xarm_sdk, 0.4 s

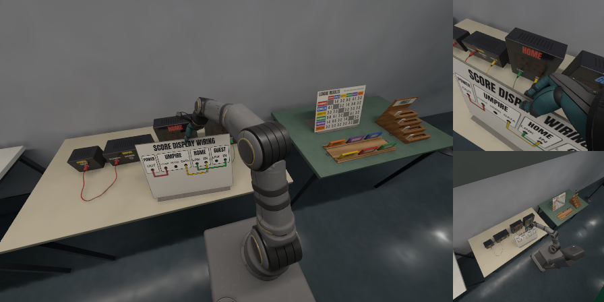R 528 203 264, -35 50 -79, 91 0 -40, 0, tips 13 32 104, 17 43 104, 3 42 105. Base. Head -14 49. Camera 16 140 758, 64 -16 -76, -24 -97 0
arm.set_servo_cartesian([528.0, 203.4, 264.2, -153.0, -27.2, 76.8])
arm.set_gripper_position(0)
arm.move_thumb(12.6, 32.3, 103.5)
arm.move_index(17.2, 42.9, 104.1)
arm.move_middle(2.9, 42.2, 104.8)
base.move(0.0, 0.0, 0.0)
head.move(-14.0, 49.1)

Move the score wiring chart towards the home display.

arm.set_servo_cartesian([553.0, 203.3, 250.0, -146.9, -25.7, 73.7])
arm.move_thumb(15.8, 61.3, 87.5)
arm.move_index(16.2, 25.9, 94.9)
arm.move_middle(4.9, 28.2, 95.9)
head.move(-13.9, 49.1)
